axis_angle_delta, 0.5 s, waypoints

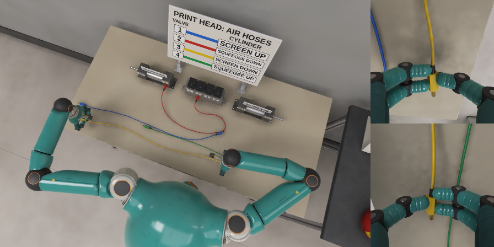R 322 -137 28, 0 -1 -100, 100 4 0, 4, tips 0 -12 130, 12 9 130, -12 10 131. L 291 591 30, 1 1 -100, -100 -4 -1, 6, tips 0 13 129, 12 -9 130, -12 -10 130. Base. Camera 162 -3 1238, 23 9 -97, 34 -94 -1

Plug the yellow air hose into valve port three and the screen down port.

right position: 0.0 0.9 2.2; rotation: -0.38 0.92 -0.04 0.1; gripper: 0.0; thumb: 0.0 1.8 -1.2; index: 0.0 -1.5 -0.9; middle: 0.0 -1.6 -0.9
left position: 0.1 -0.9 2.0; rotation: -0.09 0.15 0.98 0.5; gripper: 0.0; thumb: 0.0 -0.6 -0.3; index: 0.0 0.4 -0.2; middle: 0.0 0.5 -0.3
